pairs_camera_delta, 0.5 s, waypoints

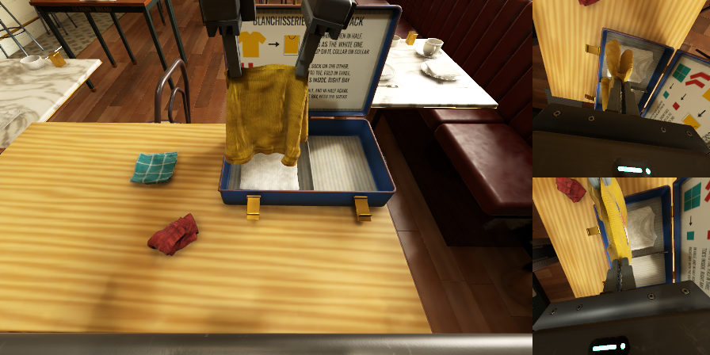R 66 -204 421, -22 60 77, -1 -79 61, 4. L -57 -203 421, 5 61 79, 1 -79 61, 4. Base. Head 0 52. Camera 555, 0 -61 -79

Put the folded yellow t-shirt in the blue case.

R: position x=+7 y=-81 z=+176 rotation rx=+27.7 ry=+0.7 rz=+0.9 grip=-4 | L: position x=+6 y=-85 z=+177 rotation rx=+27.3 ry=+0.9 rz=+0.3 grip=-4
